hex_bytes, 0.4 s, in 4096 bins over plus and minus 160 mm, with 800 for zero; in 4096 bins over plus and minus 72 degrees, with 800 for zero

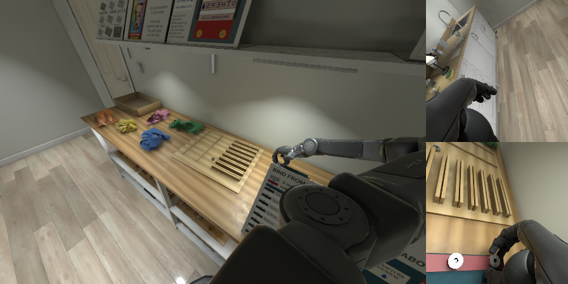R 347 555 512, 0 100 0, -41 0 91, 21, tips 15 29 124, 24 64 125, 6 66 125, -10 40 57, -22 41 52. L -474 278 -138, 0 100 0, 96 0 -29, 96, tips 15 12 123, 21 -106 124, 4 -106 125, -13 -107 122, -28 -104 102. Base. Head -43 39. Camera 622, 0 62 78, 100 0 0

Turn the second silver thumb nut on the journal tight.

7F88038067FE7FF5BFBF78008008008008008008008008008017F984A80A7F383E800800800800800800000800800800800800800800800800800800800800800800800800800800800
